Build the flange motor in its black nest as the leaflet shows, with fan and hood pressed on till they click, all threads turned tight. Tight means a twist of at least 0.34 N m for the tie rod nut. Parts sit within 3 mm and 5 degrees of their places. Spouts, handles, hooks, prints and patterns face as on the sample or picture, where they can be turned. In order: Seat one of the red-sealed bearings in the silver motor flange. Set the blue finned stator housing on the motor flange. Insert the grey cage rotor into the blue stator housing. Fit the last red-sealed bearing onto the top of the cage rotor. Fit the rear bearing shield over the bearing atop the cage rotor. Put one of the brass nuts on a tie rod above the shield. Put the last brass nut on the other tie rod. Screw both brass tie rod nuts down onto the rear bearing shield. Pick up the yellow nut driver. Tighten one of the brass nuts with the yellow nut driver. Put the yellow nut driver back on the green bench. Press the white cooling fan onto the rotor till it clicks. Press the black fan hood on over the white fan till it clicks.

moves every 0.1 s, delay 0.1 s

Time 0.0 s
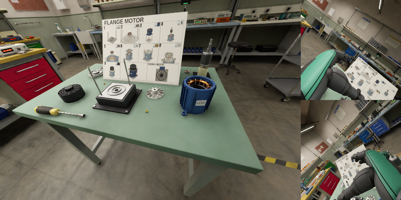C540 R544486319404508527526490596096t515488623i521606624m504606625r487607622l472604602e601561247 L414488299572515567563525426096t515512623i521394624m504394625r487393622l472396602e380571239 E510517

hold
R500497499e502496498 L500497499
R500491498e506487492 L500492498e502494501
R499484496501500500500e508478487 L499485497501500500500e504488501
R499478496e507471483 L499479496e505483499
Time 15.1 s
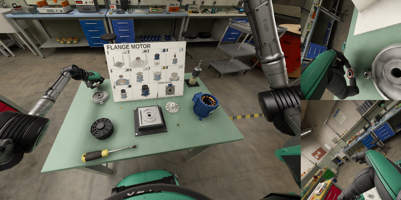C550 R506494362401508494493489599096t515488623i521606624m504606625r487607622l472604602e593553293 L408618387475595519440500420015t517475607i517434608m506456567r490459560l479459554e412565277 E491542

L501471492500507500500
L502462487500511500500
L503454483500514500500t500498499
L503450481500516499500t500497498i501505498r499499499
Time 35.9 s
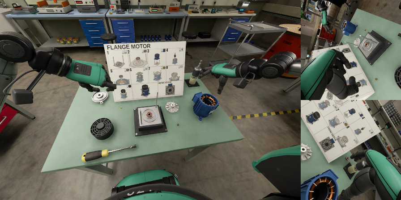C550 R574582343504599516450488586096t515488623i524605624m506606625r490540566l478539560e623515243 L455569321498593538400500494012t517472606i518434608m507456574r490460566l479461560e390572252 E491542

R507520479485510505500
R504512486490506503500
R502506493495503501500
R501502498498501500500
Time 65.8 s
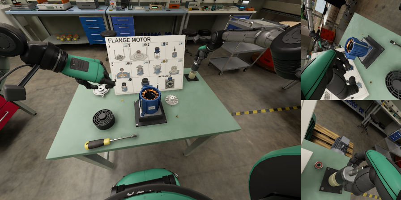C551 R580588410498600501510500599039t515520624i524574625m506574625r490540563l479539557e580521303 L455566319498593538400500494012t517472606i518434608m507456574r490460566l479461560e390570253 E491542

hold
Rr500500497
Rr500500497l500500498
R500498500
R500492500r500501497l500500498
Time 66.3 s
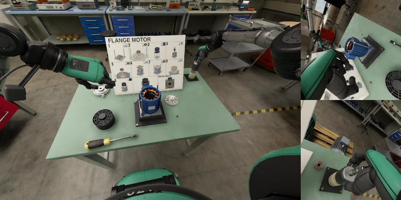C551 R580588410498600501511500599039t515520624i524574625m506574625r490540559l479540554e580521303 L455566319498593538400500494012t517472606i518434608m507456574r490460566l479461560e390570253 E491542

R500484500
R500475500
R499473498t504533489i498483496m500482494r499501499l500501499
R498476496500499499500t503518494i499489498m500492499
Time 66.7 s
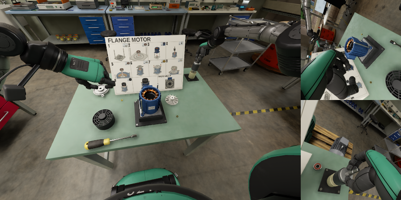C551 R580582410498600501511500599005t516540620i522560622m506560621r491541557l479540552e581517302 L455566320498593538400500494012t517472606i518434608m507456574r490460566l479461560e390570253 E491542

R494477491500497500500i499488497m500493498r499502499
R486477479501492500500t501515494i498485495m499491497l500501499
R478479465500487500500t501515494i497483494m499490497
R471480455500484501500t501512494i498488496
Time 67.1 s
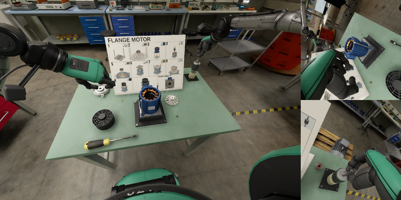C551 R577573404499600501503499600000t516550617i523555622m505554621r490543556l478541551e588507294 L455566319498593538400500494012t517472606i518434608m507456574r490460566l479461560e390570252 E491542

R471483453500484500500t502512495m500493498e526475469
R473485457499484500500t499485507i501506502m501507504r500499502l500499502e523482470
R484491473498489501500t499489507i501501502m502503504r500497510l501497509e514492482
R495498489t499491506m501501504e506499494
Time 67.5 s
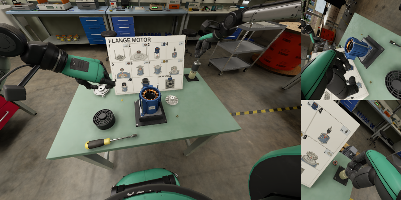C550 R565566387499600502481498598000t516547620i523557624m505554623r490542557l478541552e597499283 L455566320498593538400500494012t517472606i518434608m507456574r490460566l479461560e390571253 E491542

Rt500500502i500497501m501498501r500499507e501501500
Rt500504500i500495500m500495500
Rt500503500i500495500
Rt501512496i499494498m499494498r500500499l500500499
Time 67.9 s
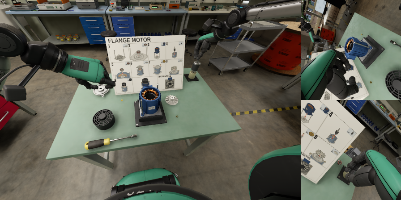C551 R565566385498600500479499598000t515542624i524554626m507552626r490540566l479539560e598499283 L455566320498593538400500494012t517472606i518434608m507456574r490460566l479461560e390570253 E491542

R501500501t501514494i498495497m499495496
R504500506500502500500t500499499i501508501m500507500
R506500511500504500500t500476501i502523501m501522501r500500501
R508501514500505500500t501469502i501530501m500526501l500500501
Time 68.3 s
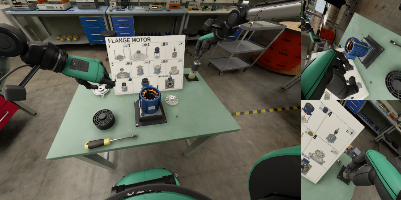C551 R566566387498600500481500598000t515544623i524556626m506555625r490540565l478539559e596500285 L455566320498593538400500494012t517472606i518434608m507456574r490460566l479461560e390570253 E491542

R509501515500506500500t500468501i499520500m500527500
R510501515500506500500i498514499
R509500515501506500500i499506499
R509500515501506499500
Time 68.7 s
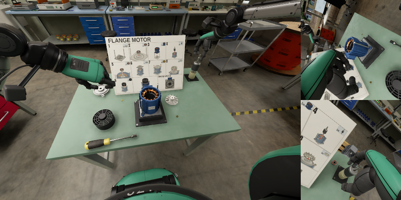C551 R570567393498600500489500599058t515510625i524583626m506584626r490540566l478539560e593502289 L455566320498593538400500494012t517472606i518434608m507456574r490460566l479461560e390570253 E491542

R509500515500506499500
R509501515500506500500
R509501515500506500500
R510500515501505500500
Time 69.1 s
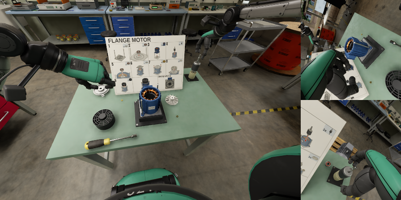C551 R574567400498600500498500600062t515508625i524585625m506586625r490540566l478539560e588504294 L455566320498593538400500494012t517472606i518434608m507456574r490460566l479461560e390570253 E491542

R509500515501505500500
R509501515500506500500
R509501515500506499500
R508500514501505499500
